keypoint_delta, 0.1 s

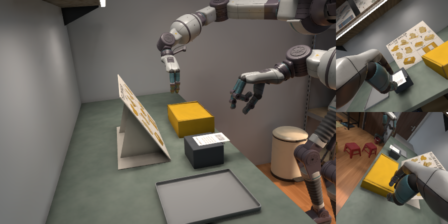R 9 334 1340, -1 100 0, 10 0 -100, 25, tips 21 36 153, 30 81 155, 6 81 154. L 236 312 913, -45 89 -7, 88 45 15, 15, tips 21 -33 154, 23 -83 154, 8 -55 92. Base. Camera 489, -2 32 95, 100 8 0

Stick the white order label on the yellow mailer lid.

R500500500499500504500500496t500500500i500500500m500500500 L509503493500501496494495492t500501500i500499500m500500500 B500500500
